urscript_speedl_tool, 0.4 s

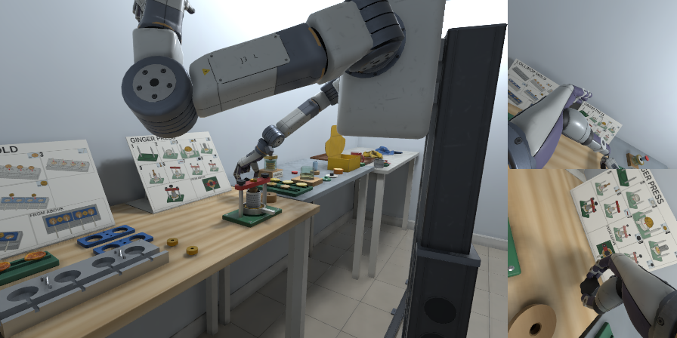R -25 296 1238, 0 98 20, -100 0 0, 35, tips 16 21 124, 24 68 125, 7 74 126, -10 40 61, -21 39 55. L -219 -237 817, 17 34 93, 98 -9 -15, 96, tips 15 12 123, 21 -106 124, 4 -106 125, -13 -107 122, -28 -104 102. Base. Camera 368, 0 19 98, 100 -1 0

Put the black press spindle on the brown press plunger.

speedl(in_tool([0.062, -0.010, -0.152, 0.01, 0.65, 0.07]), a=5) # right
rq_move(203) # right
set_thumb([0.000, 0.000, 0.000]) # right
set_index([0.000, 0.000, 0.000]) # right
set_middle([0.000, 0.000, 0.000]) # right
set_ring([0.000, 0.001, -0.004]) # right
set_little([-0.001, 0.002, -0.006]) # right
speedl(in_tool([0.000, 0.000, 0.000, 0.00, 0.00, 0.00]), a=5) # left
rq_move(0) # left
set_thumb([0.000, 0.000, 0.000]) # left
set_index([0.000, 0.000, 0.000]) # left
set_middle([0.000, 0.000, 0.000]) # left
set_ring([0.000, 0.000, 0.000]) # left
set_little([0.000, 0.000, 0.000]) # left
set_base([0.000, 0.000, 0.000])
